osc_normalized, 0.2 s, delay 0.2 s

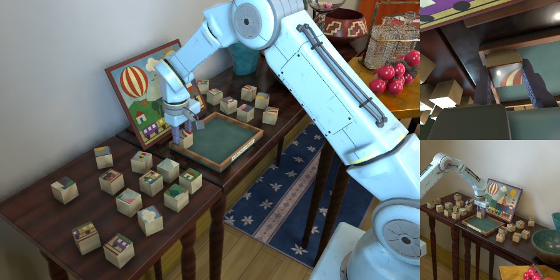R 639 -102 41, -1 -1 -100, -3 -100 1, 38. Base. Camera 104 513 595, 47 -68 -57, -82 -58 1

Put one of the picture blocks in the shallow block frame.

[0.000, 0.000, 0.000, 0.000, 0.000, 0.000, -0.34, 0.000, 0.000, 0.000]
